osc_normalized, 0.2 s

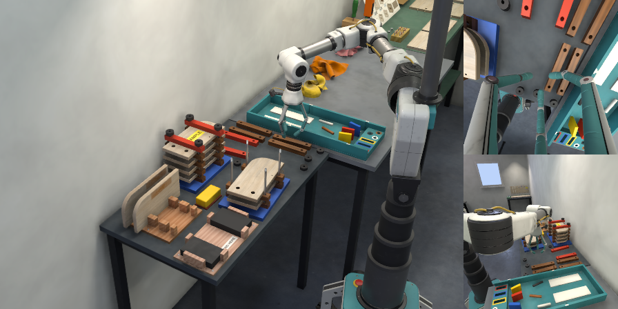R 444 -310 114, 4 2 -100, -48 -88 -4, 41, tips 0 -27 199, 23 14 199, -24 14 199. Base. Camera 214 1744 1437, 18 -80 -57, -98 -22 0

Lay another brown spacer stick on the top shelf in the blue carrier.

[0.016, -0.172, -0.162, -0.023, 0.029, 0.133, 0.53, 0.000, 0.000, 0.000, 0.000, 0.000, 0.000, 0.000, 0.000, 0.000, 0.000, 0.000, 0.000]
